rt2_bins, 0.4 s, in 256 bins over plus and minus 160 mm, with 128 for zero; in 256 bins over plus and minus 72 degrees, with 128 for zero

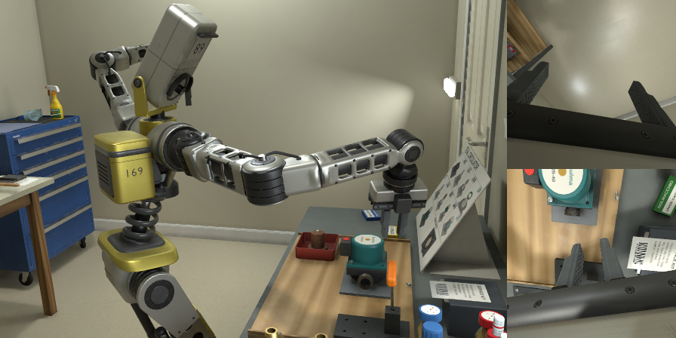R 345 -577 192, 12 22 -97, 86 -50 0, 24. L 310 448 404, 0 0 -100, 0 100 0, 110. Base. Camera -445 -1285 615, 51 82 -25, 85 -53 -4

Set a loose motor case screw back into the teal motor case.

0 178 142 97 143 119 133 199 128 128 128 128 128 128 0 128 128 128
